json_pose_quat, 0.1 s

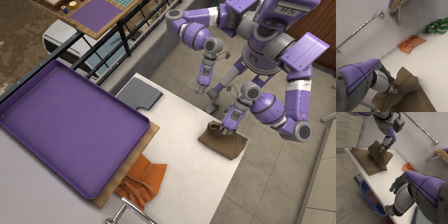R 415 -33 942, 4 -7 -100, 79 61 -1, 40, tips 15 19 124, 21 74 125, 4 75 126, -13 75 121. L 492 198 937, 13 6 -99, -93 -34 -14, 2, tips 14 -36 127, 21 -53 126, 3 -54 126, -13 -48 122. Base. Camera 856 250 1739, -24 -33 -92, -79 61 -1
{"right": {"position": [0.415, -0.033, 0.942], "rotation": [0.036, 0.439, 0.897, -0.023], "gripper": 0.040, "thumb": [0.015, 0.019, 0.124], "index": [0.021, 0.074, 0.125], "middle": [0.004, 0.075, 0.126], "ring": [-0.013, 0.075, 0.121]}, "left": {"position": [0.492, 0.198, 0.937], "rotation": [0.060, -0.818, 0.571, -0.035], "gripper": 0.002, "thumb": [0.014, -0.036, 0.127], "index": [0.021, -0.053, 0.126], "middle": [0.003, -0.054, 0.126], "ring": [-0.013, -0.048, 0.122]}, "base": [0.000, 0.000, 0.000]}

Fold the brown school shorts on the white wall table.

{"right": {"position": [0.415, -0.033, 0.941], "middle": [0.004, 0.075, 0.125]}, "left": {"position": [0.493, 0.198, 0.936], "gripper": 0.000, "thumb": [0.017, -0.063, 0.118], "index": [0.020, -0.040, 0.121], "middle": [0.004, -0.045, 0.122], "ring": [-0.013, -0.047, 0.122]}}
